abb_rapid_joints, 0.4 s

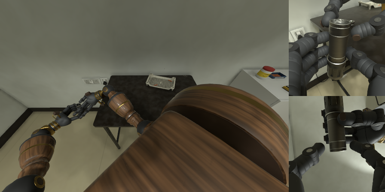R joints 27 -2 79 54 -67 -152, 715 -44 126, 51 76 -40, -84 54 -3, 39, tips 0 -29 145, 23 93 137, 0 28 147, -23 93 137. L joints 48 -3 24 87 -73 -28, 725 -25 85, 23 -97 -10, -96 -21 -18, 21, tips 0 21 144, 23 -18 146, 0 -18 146, -23 -20 146. Torso joints 683. Camera 106 -56 671, 47 -48 -74, -71 -70 0
T_ROB_R: MoveAbsJ [26.7,-1.9,79.3,53.7,-67.3,-151.6], vmax, fine, tool0;
T_ROB_R: g_MoveTo 38.9;
T_ROB_R: Set_thumb [0.0,-28.6,144.8];
T_ROB_R: Set_index [23.0,92.6,137.1];
T_ROB_R: Set_middle [0.0,28.1,146.7];
T_ROB_R: Set_ring [-23.0,92.6,137.1];
T_ROB_L: MoveAbsJ [48.1,-3.0,23.7,87.5,-72.9,-28.0], vmax, fine, tool0;
T_ROB_L: g_MoveTo 21.2;
T_ROB_L: Set_thumb [0.0,20.6,144.1];
T_ROB_L: Set_index [23.0,-18.3,146.3];
T_ROB_L: Set_middle [0.0,-18.3,146.2];
T_ROB_L: Set_ring [-23.0,-19.5,146.4];
Set_torso [683.1];

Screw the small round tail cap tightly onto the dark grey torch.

T_ROB_R: MoveAbsJ [26.1,-1.0,82.0,54.0,-68.7,-149.9], vmax, fine, tool0;
T_ROB_R: g_MoveTo 42.0;
T_ROB_R: Set_thumb [0.0,-30.5,145.0];
T_ROB_R: Set_index [23.0,101.5,130.1];
T_ROB_R: Set_middle [0.0,29.4,146.6];
T_ROB_R: Set_ring [-23.0,101.4,130.2];
T_ROB_L: MoveAbsJ [47.8,-3.0,24.2,87.4,-72.9,-27.7], vmax, fine, tool0;
T_ROB_L: g_MoveTo 6.6;
T_ROB_L: Set_thumb [0.0,-10.6,128.0];
T_ROB_L: Set_index [23.0,-1.0,139.9];
T_ROB_L: Set_middle [0.0,-2.3,139.8];
T_ROB_L: Set_ring [-23.0,-1.2,139.9];
